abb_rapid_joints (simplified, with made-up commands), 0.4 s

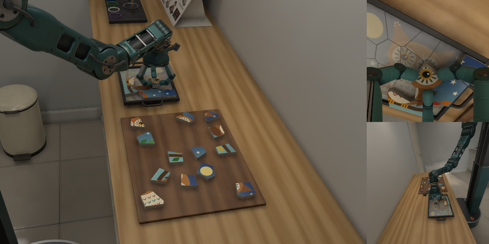R joints -49 41 53 30 -66 129, 410 458 33, 0 0 -100, 7 -100 0, 34, tips 0 -26 136, 22 13 137, -22 13 137. Torso joints 746. Base. Camera 346 -717 809, 12 77 -63, 99 -9 7
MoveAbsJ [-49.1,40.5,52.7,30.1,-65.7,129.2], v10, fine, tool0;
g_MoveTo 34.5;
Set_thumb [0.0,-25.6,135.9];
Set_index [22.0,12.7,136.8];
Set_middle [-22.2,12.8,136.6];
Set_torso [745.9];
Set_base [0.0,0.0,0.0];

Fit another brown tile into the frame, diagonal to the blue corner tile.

MoveAbsJ [-49.0,40.2,51.7,30.4,-64.7,128.4], v20, fine, tool0;
g_MoveTo 19.8;
Set_thumb [0.0,-19.2,132.6];
Set_index [10.5,6.2,129.7];
Set_middle [-11.7,6.8,130.1];
